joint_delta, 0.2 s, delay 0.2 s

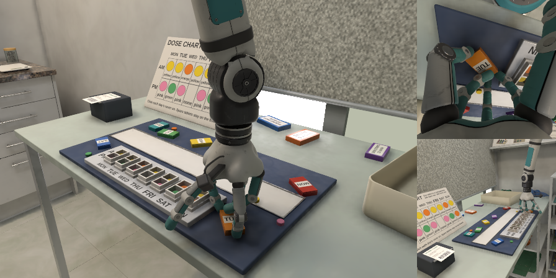R joints 19 53 111 4 15 -79, 493 -141 31, 1 2 -100, 56 83 2, 50, tips 0 -49 147, 111 -36 130, 14 21 147, -12 21 147, 6 2 134. Torso joints 896. Base. Camera 151 -469 383, 61 69 -40, 75 -66 -1

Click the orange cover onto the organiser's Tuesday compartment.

R498476515498509504483t500498499i501500499m495490498r496491497l500500500 B500500500
